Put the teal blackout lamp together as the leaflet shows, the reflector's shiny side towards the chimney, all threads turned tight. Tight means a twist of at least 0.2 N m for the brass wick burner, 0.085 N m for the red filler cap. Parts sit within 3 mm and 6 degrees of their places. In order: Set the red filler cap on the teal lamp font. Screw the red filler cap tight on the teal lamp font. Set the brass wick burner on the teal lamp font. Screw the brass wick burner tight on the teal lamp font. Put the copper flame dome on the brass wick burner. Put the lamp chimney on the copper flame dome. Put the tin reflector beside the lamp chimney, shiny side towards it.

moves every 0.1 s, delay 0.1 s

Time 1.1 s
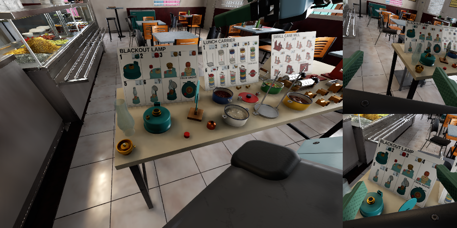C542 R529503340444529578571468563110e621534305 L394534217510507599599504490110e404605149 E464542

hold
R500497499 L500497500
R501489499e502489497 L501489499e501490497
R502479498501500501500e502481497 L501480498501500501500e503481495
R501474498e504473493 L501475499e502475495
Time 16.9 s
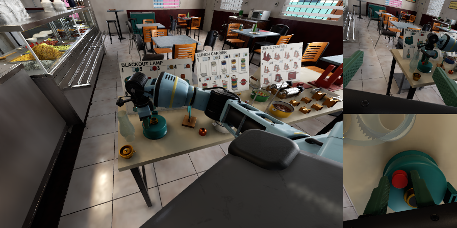C542 R465613359500600500467500594034e538568338 L389537224510506599599504490110e402606153 E464542

R501500500499450500500
R500500500499450499500
R500500500500461499466
R500500500500482500500
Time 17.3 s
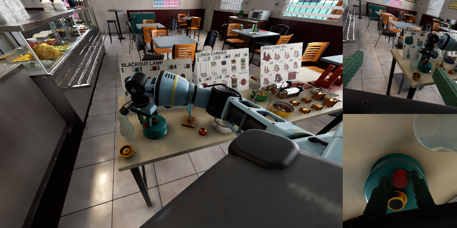C542 R465612359500600500411500546034e539565339 L389537224510506599599504490110e402606153 E464542

hold
hold
R500501500500511500500
R500502500500531500500
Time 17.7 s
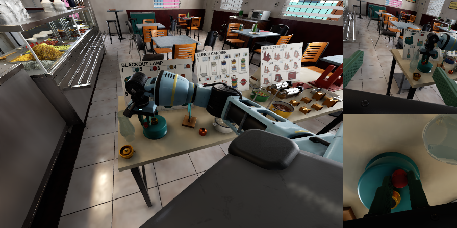C542 R465612359500600500403500522024e539565339 L389537224510506599599504490110e402606153 E464542

R500502500500546501500
R500502500501550501500
R500502500501550501500
R500502500501551501500
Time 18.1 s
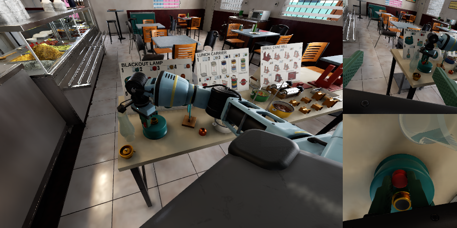C542 R465613359500600500431500572024e539567339 L389537224510506599599504490110e402606153 E464542

R500502500500550501500
R500502500501550500500
R500502500501551500500
R500502500501551501500
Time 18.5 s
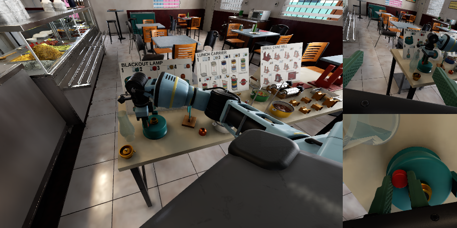C542 R465613359500600500499500600024e538569338 L389537224510506599599504490110e402606153 E464542

R500502500501551501500
R500502500500551500500
R500502500500540500500
R500502500500519500500
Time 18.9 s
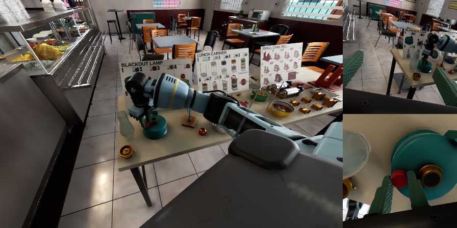C542 R465613359500600500569500573024e538572337 L389537224510506599599504490110e402606153 E464542

hold
hold
R500502500500500500510
hold
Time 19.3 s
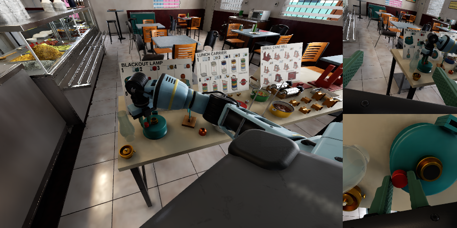C542 R465613359500600500580500560024e537572337 L389537224510506599599504490110e402606153 E464542

hold
hold
R500500500501497500500
R500500500500479500500
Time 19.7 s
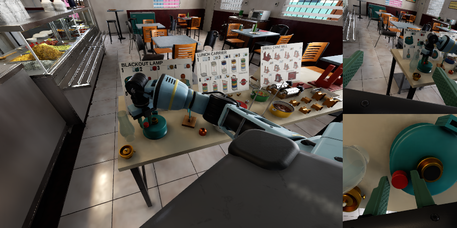C542 R465613359500600500580500560034e538573337 L389537224510506599599504490110e402606153 E464542

R500499500500460500500
R500498501500451500500e501496502
R500499501500450499500
R500499500499451499500
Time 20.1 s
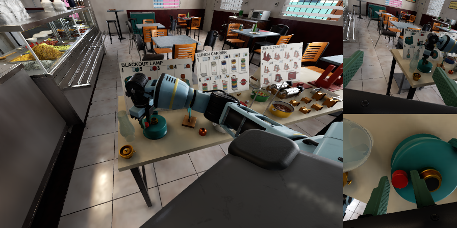C542 R465613359500600500541500591034e538571338 L389537224510506599599504490110e402606153 E464542

R500499500499450500500
R500500500499450500500
R500500500500449500500
R500500500500449499500
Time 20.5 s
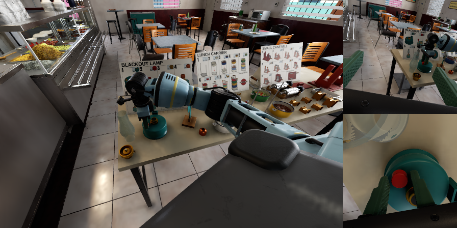C542 R465612359500600500477500597034e539568339 L389537224510506599599504490110e402606153 E464542

R500500500500450499500
R499500500499450500500
R500501500499453500466
R500500500500471499500
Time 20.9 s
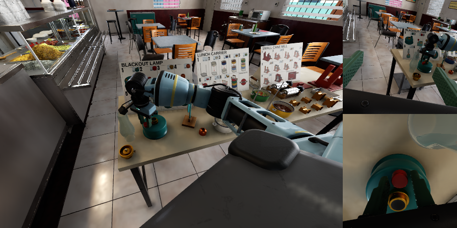C542 R465613359500600500411500546034e539565339 L389537224510506599599504490110e402606153 E464542

hold
R500500500500499500500
hold
hold
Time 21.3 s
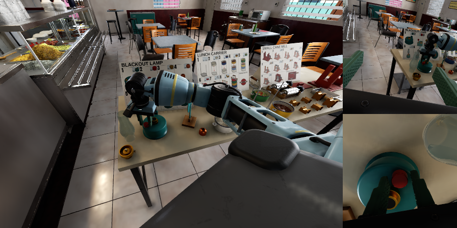C542 R465613359500600500402500522034e539565340 L389537224510506599599504490110e402606153 E464542

hold
hold
R500500500500503500500
R500501500500521500500
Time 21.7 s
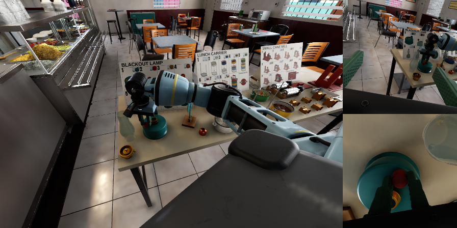C542 R465613359500600500402500522024e539565340 L389537224510506599599504490110e402606153 E464542

R500502500500540501500
R500502500500549501500
R500502500501550501500
R500502500501550500500
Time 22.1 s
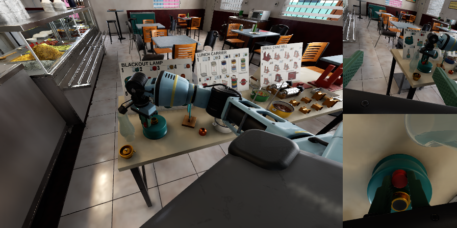C542 R465613359500600500425500566024e539566339 L389537224510506599599504490110e402606153 E464542

R500502500501550500500
R499502500501550501500
R499502500501550501500
R499502500501551501500e498510496
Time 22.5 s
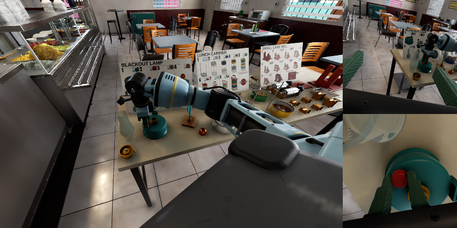C542 R465613359500600500481500598024e538568338 L389537224510506599599504490110e402606153 E464542

R499502500501550501500
R499501500501551500500
R500501500501547500500
R500501500500530500500
